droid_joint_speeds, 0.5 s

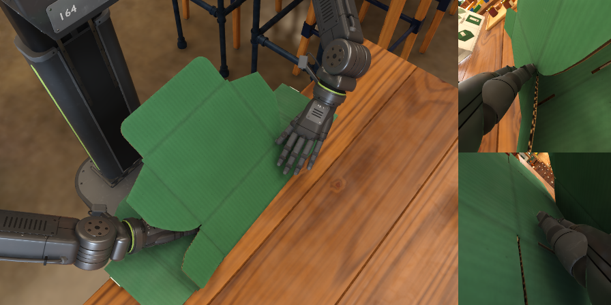R joints 31 56 -71 97 115 -23 -74, 418 -147 744, 11 28 -95, 34 89 31, 25, tips 46 87 62, 23 120 81, 4 130 85, -14 122 82, -34 103 72. L joints 59 46 -83 84 104 -49 -55, 494 152 801, -7 -4 -100, -20 98 -2, 28, tips 45 -84 68, 23 -120 81, 4 -129 86, -15 -121 81, -34 -105 70. Torso joints 728. Base. Camera 702 -281 1532, -36 37 -86, 74 67 -2

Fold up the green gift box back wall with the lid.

[0.00, 0.01, 0.00, 0.01, -0.01, 0.01, 0.01, 0.87, 0.000, 0.000, 0.000, -0.002, 0.002, 0.000, 0.000, 0.000, 0.000, 0.000, -0.002, 0.002, 0.000, 0.000, 0.000, 0.05, -0.09, 0.07, -0.15, 0.33, -0.36, 0.37, 0.70, -0.002, -0.006, -0.005, 0.000, 0.000, 0.000, 0.000, 0.000, 0.000, 0.000, 0.000, 0.000, 0.000, 0.000, 0.000, 0.001, 0.000, 0.000, 0.000]
